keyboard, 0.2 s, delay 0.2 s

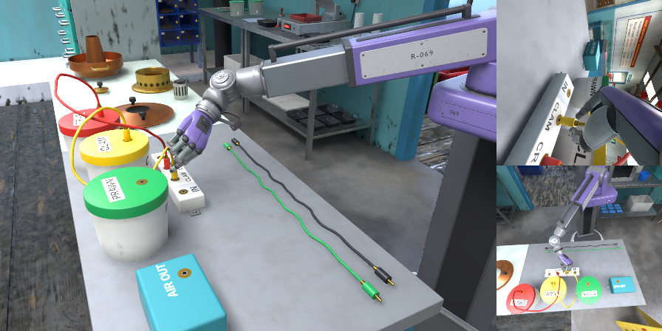R -174 445 843, -70 71 -8, 10 -1 -100, 4, tips 15 33 122, 15 67 123, 6 36 87, -8 32 78, -19 32 72. Base. Camera 521, 0 47 88, 100 0 0

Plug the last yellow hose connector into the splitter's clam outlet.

> x4 thumb -1 -7 3 index -1 8 2 ring -1 1 2 little 0 0 2
